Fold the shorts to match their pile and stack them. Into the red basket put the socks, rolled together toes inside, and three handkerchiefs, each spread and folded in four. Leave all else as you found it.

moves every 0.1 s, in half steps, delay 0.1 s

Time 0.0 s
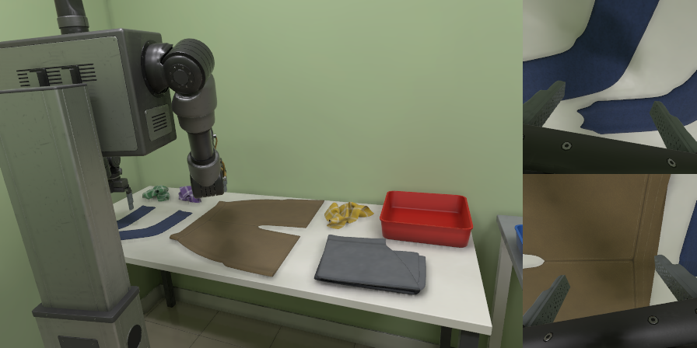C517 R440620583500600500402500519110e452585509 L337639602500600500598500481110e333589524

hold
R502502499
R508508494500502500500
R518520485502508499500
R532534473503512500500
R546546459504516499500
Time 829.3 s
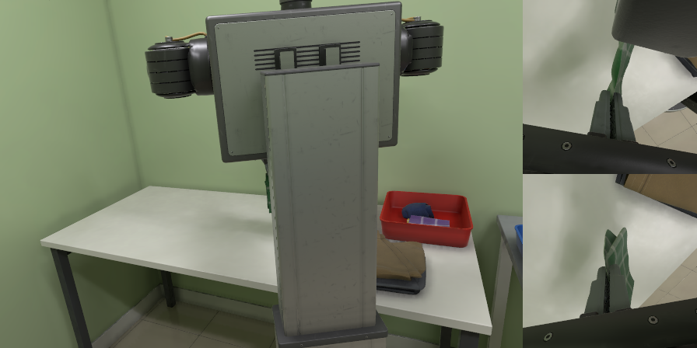C517 R526594539487599511522514403003e590505548 L504595533513598517523514404003e445500541

R506500500 L506498500 B510500443
B511500436
B512500428
L500500500 B513499422
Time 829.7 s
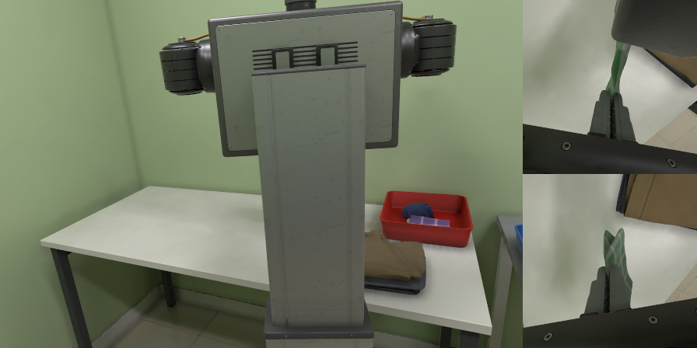C517 R543595541489598513507514401003e604505542 L520594539515598515508514401003e459500553

B513499419
R504500499 L504500499 B514499417
B514499418
B514499418
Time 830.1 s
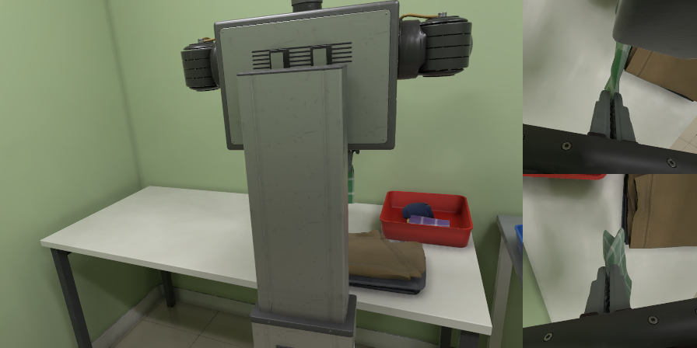C517 R568595538492598515484514402003e627505526 L546594542518598511484514402003e489500569

B513499422
B512499425
B511499433
B510499441
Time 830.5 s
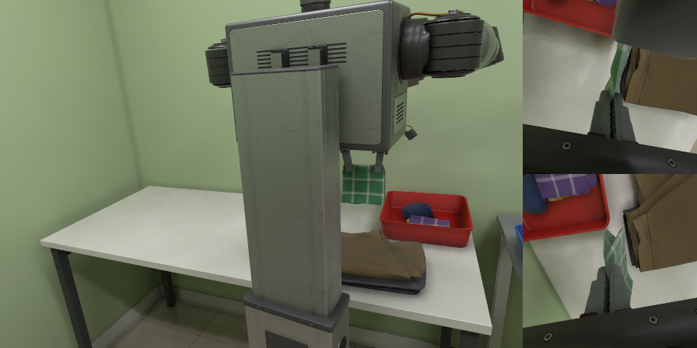C517 R593595529496598517461514409003e649505500 L572595538520598506461514409003e528500579

R497498500 B509500449
L496500501 B507500460
B505500471
R496500501 B503500481
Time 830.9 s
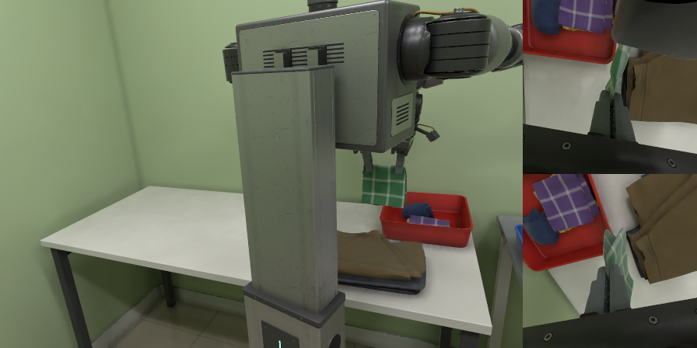C517 R604595523498598517450514415003e657505486 L585595534521598504450514414003e546500581

hold
L496498501
hold
L498500501
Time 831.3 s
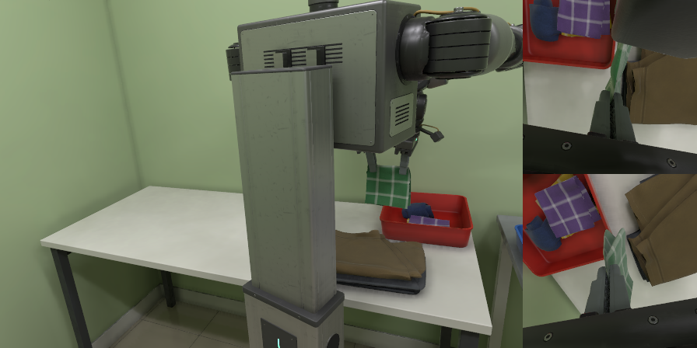C517 R605595522498598517448514415003e657505485 L586594534521598503449514415003e548500581

hold
hold
hold
R500498500
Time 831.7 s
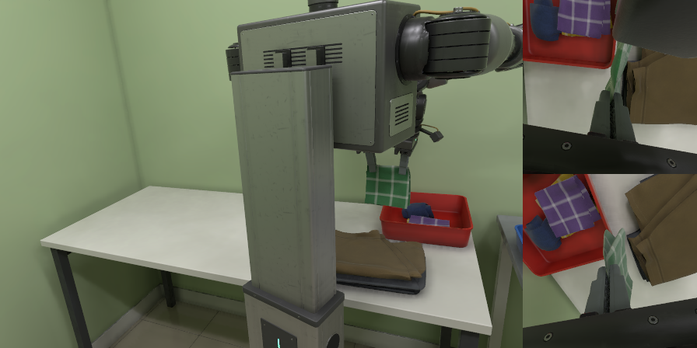C517 R605595522498598517449514415003e657505485 L586595534521598503449514415003e547500581

hold
hold
hold
hold
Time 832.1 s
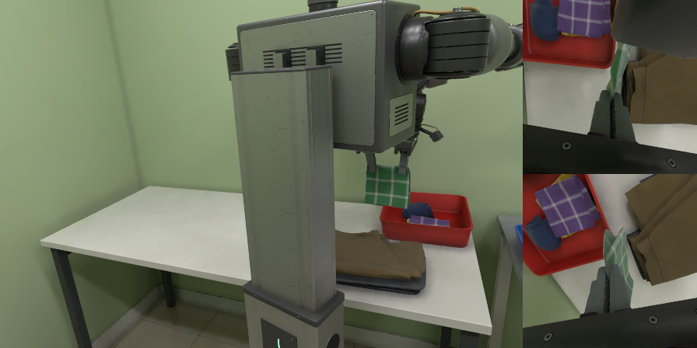C517 R605594522498598517449514415003e657505485 L585595534521598503449514415003e547500581

hold
hold
hold
hold
hold
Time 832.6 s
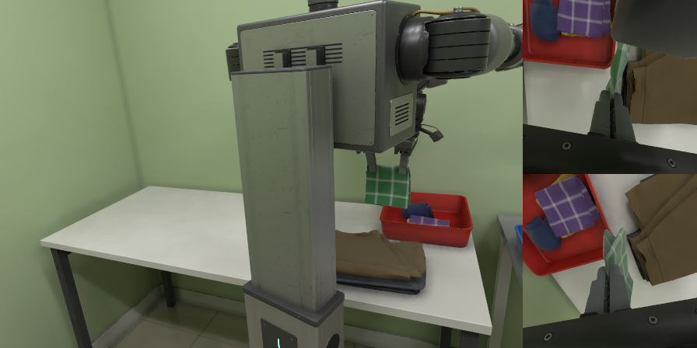C517 R605594522498598517449514415003e657505485 L585595534521598503449514415003e547500581

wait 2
R522498489500498500500 L521498488500498500500
R544498478498496501500 L543498477498496501500
R561496473498494501500 L558496467498494501500
R564496470498494501500 L560496465498494501500
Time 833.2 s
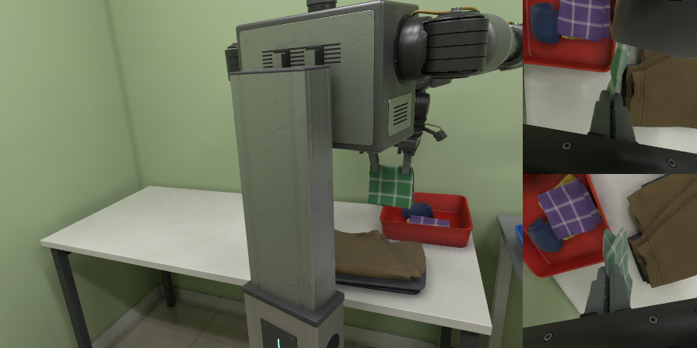C517 R609594521498599517450514415003e660505482 L589594532521598503450513414003e551500578

R562496471498494501500 L558496467498494501500
R558496472498494501500 L555496469498494501500
R555496475497494500500 L552496472498494501500
R555496475497494500500 L554496471498494501500e538498458
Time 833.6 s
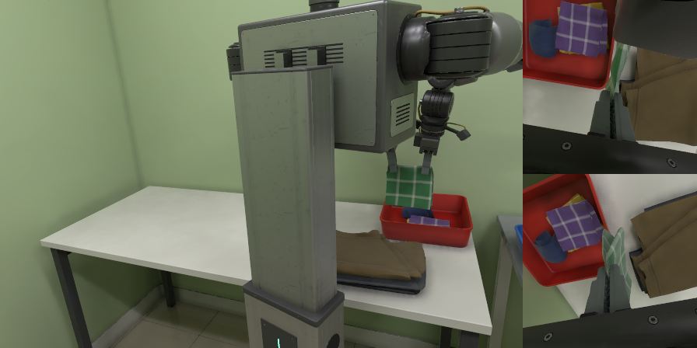C517 R621594515496599516453512412003e669504470 L601594526519598503454512412003e559501571

R559498474497494500500 L555496469497494500500e535496458
R556498474498494501500 L554496471499494498500
R537500482 L536498480
hold
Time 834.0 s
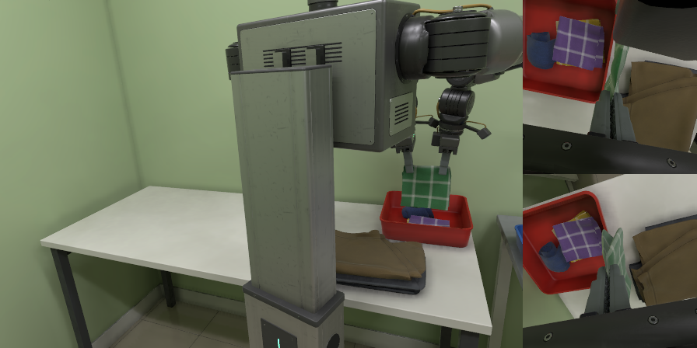C517 R633593509495599514457511410003e675503457 L613593519519598503458511410003e567500561

hold
hold
hold
hold
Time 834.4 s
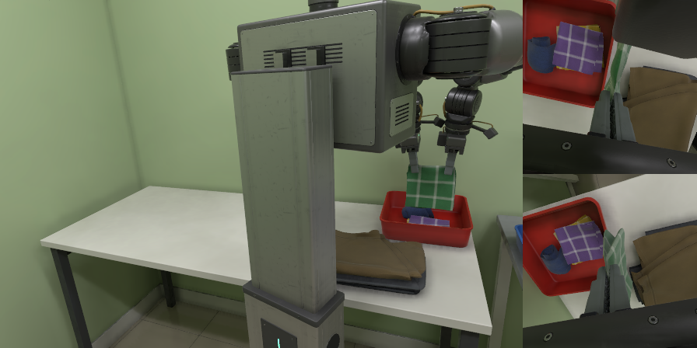C517 R634593509495599514458511410003e675503457 L613593519519598503458511410003e567500561

R503500497
R503498497 L503500497
R502498499
hold
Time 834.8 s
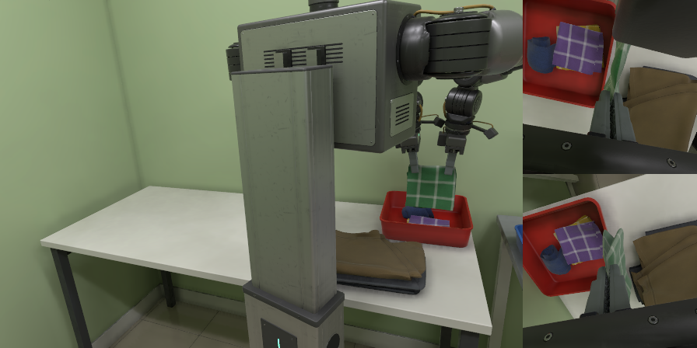C517 R634593509495599514457511410003e675503457 L614593519519598503458511410003e567500561

hold
hold
hold
hold
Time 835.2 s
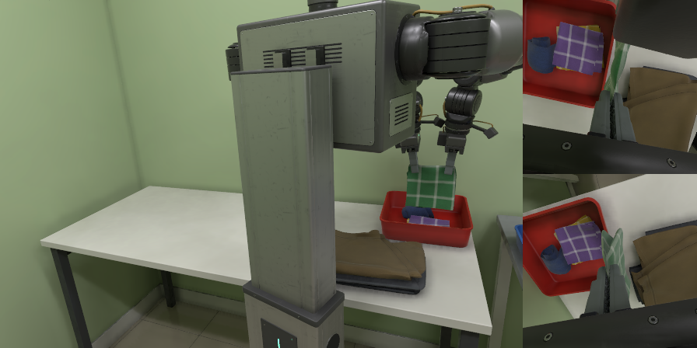C517 R634593509495599514458511410003e675503457 L614593519519598503458511410003e567500561

R500508500e500500503 L499508498e502508499
R500522500e498514501 L497522500e499520498
R500538500e500534500 L498538501e500538500
R500550500e500552500 L501550502e500550500
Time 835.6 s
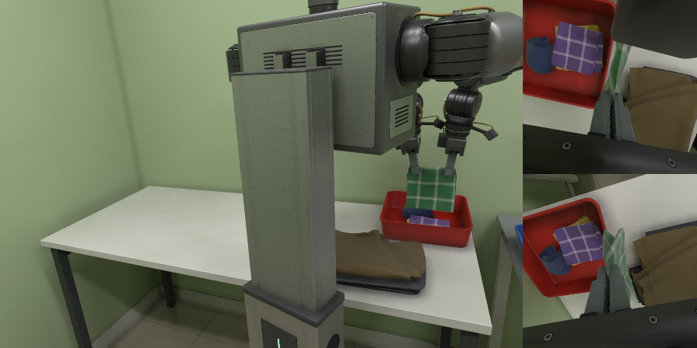C517 R634596509495599514458511410003e675506457 L613596519519598503458511410003e567504561

R500560500e500558500 L501560502e502560499
R500558500e500556500 L500560500e502558499
R500550500e500548500 L499550498e500548500
R500538500e500538500 L497536500e500538500
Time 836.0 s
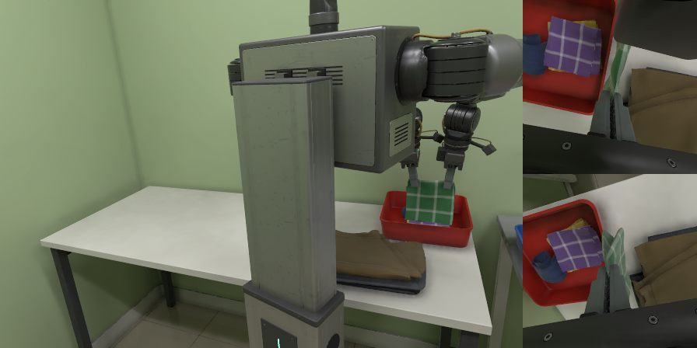C517 R634607509495599514457510410003e675517457 L614607519519598503458511410003e567515561

R499538498e500540500 L497538500e500540500
R499542498e500544500 L498544501e500544500
R500542500e502544499 L500542500e500542500
R501530502e502532499 L500528500e500532500
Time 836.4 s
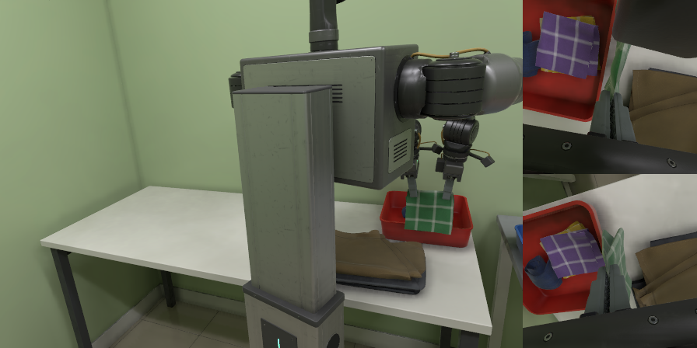C517 R634614509495599514458511410003e675523457 L614614519519598503458511410003e567521561

L500512500
hold
R499498498
hold
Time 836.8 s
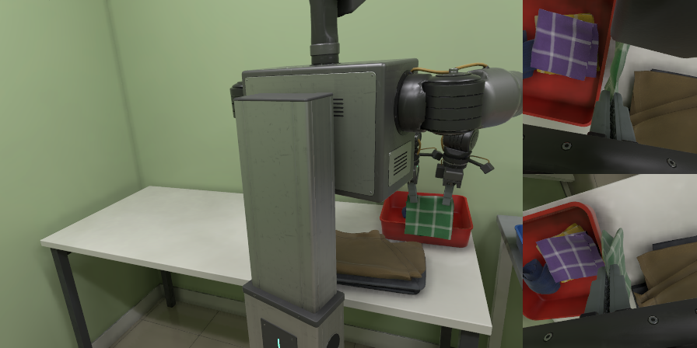C517 R634618509495599514457511410003e675527457 L614618519519598503458511410003e567525561

hold
hold
hold
hold
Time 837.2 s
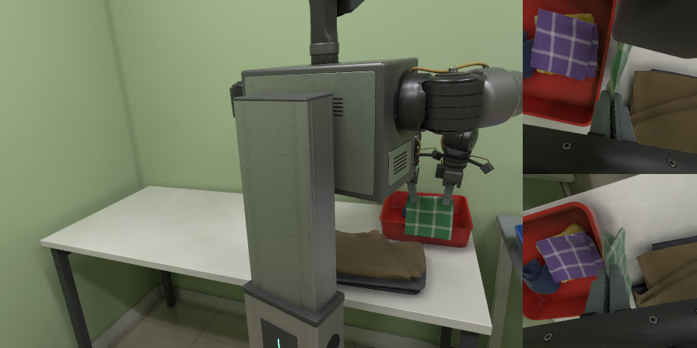C517 R634618509495599514458511410003e675527457 L614618519519598503458511410003e567525561

hold
hold
hold
hold
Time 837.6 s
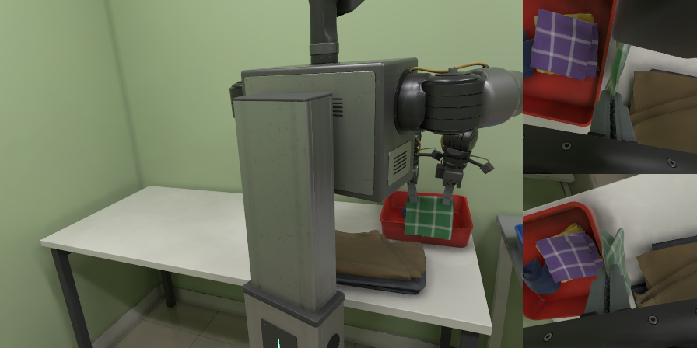C517 R634618509495599514457511410003e675527457 L614618519519598503458511410003e567525561

hold
hold
hold
hold
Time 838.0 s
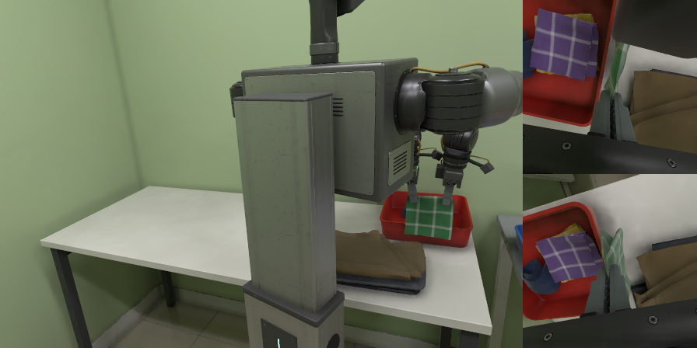C517 R634618509495599514457511410003e675527457 L614618519519598503458511410003e567525561

hold
hold
R507504515502500499500 L506502516501500502500
R516506531503500497500 L513506531503500500500
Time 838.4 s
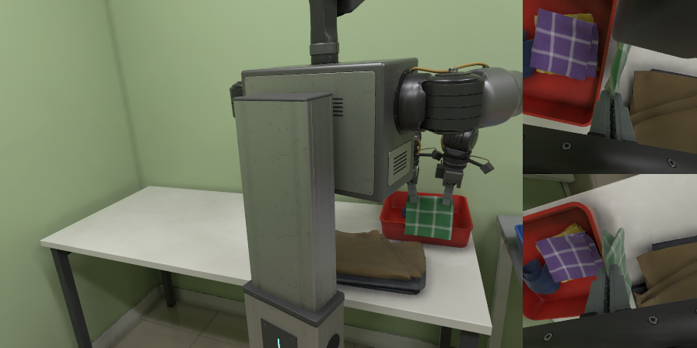C517 R634618509495599514458511410003e675527458 L614618519519598503458511410003e567525561

R519508541504500499500 L519508541504500499500
R519510541504500499500 L519510541504500499500
R518518537 L517518538
R517526533 L515526534
